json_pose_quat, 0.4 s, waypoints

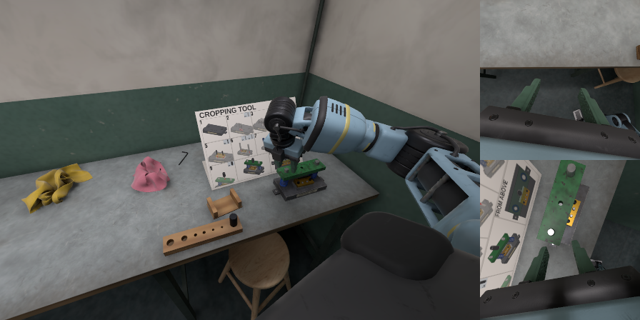R 484 -420 147, 1 -32 -95, -95 -31 9, 42. L 461 330 146, 42 -20 -89, -44 -90 0, 68. Base. Head -32 39. Camera 176 -45 547, 66 -41 -63, -53 -85 0
{"right": {"position": [0.484, -0.420, 0.147], "rotation": [0.128, 0.804, -0.572, 0.100], "gripper": 0.042}, "left": {"position": [0.461, 0.330, 0.146], "rotation": [0.053, 0.946, -0.219, 0.233], "gripper": 0.068}, "base": [0.000, 0.000, 0.000], "head": [-0.558, 0.682]}

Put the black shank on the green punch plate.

{"right": {"position": [0.476, -0.317, 0.126], "rotation": [0.073, 0.941, -0.326, 0.053]}}
